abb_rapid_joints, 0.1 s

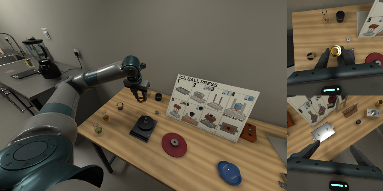R joints 58 89 -38 134 -96 101 79, 427 -505 211, 28 -20 -94, -59 -81 0, 128. L joints 68 60 -53 129 -108 104 69, 547 340 163, 35 6 -93, 17 -99 0, 47. Torso joints 720. Base. Head 33 38. Camera 126 46 579, 66 43 -61, 54 -84 0
T_ROB_R: MoveAbsJ [58.1,88.7,-37.8,134.3,-96.5,101.5,78.8], vmax, fine, tool0;
T_ROB_R: g_MoveTo 128.0;
T_ROB_L: MoveAbsJ [68.1,60.4,-52.8,129.4,-108.2,104.0,69.3], vmax, fine, tool0;
T_ROB_L: g_MoveTo 47.2;
Set_torso [720.1];
Set_base [0.0,0.0,0.0];
Set_head [33.0,37.6];

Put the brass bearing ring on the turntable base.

T_ROB_R: MoveAbsJ [58.0,88.8,-37.9,134.4,-96.6,101.3,78.8], vmax, fine, tool0;
T_ROB_L: MoveAbsJ [69.3,60.6,-53.7,130.0,-107.1,104.0,70.1], vmax, fine, tool0;
T_ROB_L: g_MoveTo 39.5;
Set_torso [721.0];
